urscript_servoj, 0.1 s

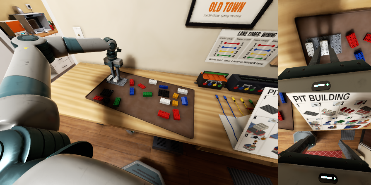R joints -6 118 23 118 -58 89 -144, 415 -436 253, 0 0 -100, 0 -100 0, 128. L joints 106 57 -113 90 99 -81 33, 627 445 37, 0 0 -100, 6 -100 0, 30. Torso joints 652. Base. Head 23 46. Camera 129 32 499, 64 27 -72, 39 -92 0
servoj([-0.1003, 2.0664, 0.3992, 2.0680, -1.0068, 1.5614, -2.5206]) # right
rq_move(0) # right
servoj([1.8507, 1.0008, -1.9698, 1.5676, 1.7233, -1.4109, 0.5814]) # left
rq_move(194) # left
set_torso([0.652])
set_base([0.000, 0.000, 0.0000])
set_head([0.4025, 0.7945])

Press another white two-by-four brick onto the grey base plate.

servoj([1.8392, 1.0020, -1.9713, 1.5685, 1.7168, -1.3993, 0.5818]) # left
rq_move(214) # left
set_base([0.000, 0.000, 0.0002])
